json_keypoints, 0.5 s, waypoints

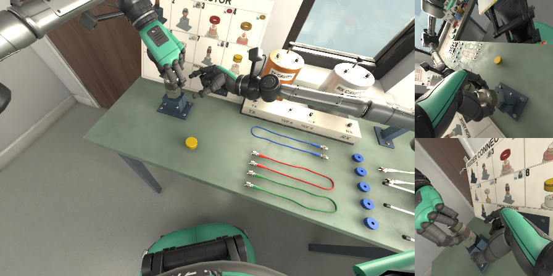R 584 -59 95, 1 94 -35, 100 0 1, 52, tips 15 1 124, 15 92 126, 6 43 74, -10 40 66, -21 39 60. L 581 8 121, 17 -13 -98, 83 55 7, 36, tips 19 -19 124, 24 -70 126, 6 -71 125, -10 -43 55, -22 -41 51. Base. Camera 181 -14 421, 52 -13 -84, -17 -98 4
{"right": {"points": [583.0, -172.0, 136.5, 547.6, -59.2, 94.8, 619.9, -59.5, 95.3], "thumb": [15.1, 0.7, 124.0], "index": [14.9, 92.5, 125.6], "middle": [6.4, 43.4, 74.2], "ring": [-9.7, 40.3, 65.7], "little": [-21.5, 38.9, 59.8]}, "left": {"points": [561.0, 23.9, 238.0, 604.4, 23.9, 122.6, 557.6, -7.2, 118.8], "thumb": [18.8, -19.3, 124.4], "index": [24.2, -70.2, 125.5], "middle": [6.0, -71.0, 125.0], "ring": [-10.0, -43.2, 55.2], "little": [-22.1, -41.4, 50.6]}, "base": [0.0, 0.0, 0.000]}

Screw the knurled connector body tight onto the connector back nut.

{"right": {"points": [583.1, -172.5, 135.7, 547.6, -59.4, 94.8, 620.3, -59.8, 95.0], "index": [14.8, 93.2, 124.9], "middle": [6.4, 43.5, 74.0], "ring": [-9.7, 40.4, 65.7], "little": [-21.3, 38.9, 59.9]}, "left": {"points": [561.0, 24.1, 231.6, 597.6, 19.2, 115.6, 563.5, -3.6, 113.1], "thumb": [19.3, -46.6, 117.3], "index": [22.0, -55.6, 121.7], "middle": [5.8, -59.4, 120.7], "ring": [-10.1, -43.2, 55.2], "little": [-21.7, -41.5, 50.6]}, "base": [0.1, 0.2, 0.000]}
